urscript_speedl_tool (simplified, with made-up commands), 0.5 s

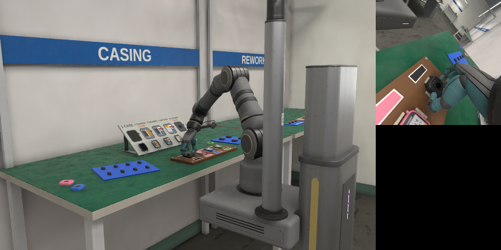R -2 344 1353, 0 100 0, -64 0 -77, 22, tips 13 15 91, 13 63 92, 6 37 57. Base. Camera 364, 0 15 99, 100 2 0

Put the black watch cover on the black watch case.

speedl(in_tool([0.000, 0.000, 0.000, 0.00, 0.00, 0.00]), a=5)
rq_move(164)
set_thumb([-0.002, -0.014, 0.001])
set_index([-0.002, 0.013, 0.001])
set_middle([0.000, 0.000, 0.000])
set_base([0.000, 0.000, 0.000])
